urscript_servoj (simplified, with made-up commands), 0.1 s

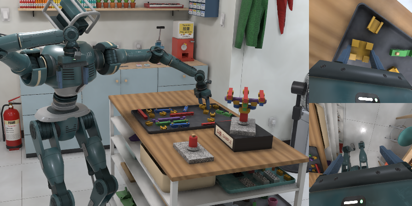R joints 128 45 -99 110 -59 98 -115, 378 -175 1144, 0 0 -100, 0 -100 0, 110. L joints 110 88 -147 48 106 -52 43, 251 806 825, 2 26 -96, 100 -10 0, 54. Torso joints 385. Base. Camera 1811 -953 1551, -72 62 -29, 65 76 2
right: servoj([2.2344, 0.7868, -1.7352, 1.9151, -1.0288, 1.7080, -2.0146])
right: rq_move(0)
left: servoj([1.9155, 1.5413, -2.5740, 0.8345, 1.8514, -0.9033, 0.7546])
left: rq_move(131)
set_torso([0.385])
set_base([0.000, 0.000, 0.0000])

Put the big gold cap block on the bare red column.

left: servoj([2.0104, 1.6078, -2.4775, 0.9004, 1.6549, -1.0083, 0.7983])
left: rq_move(142)
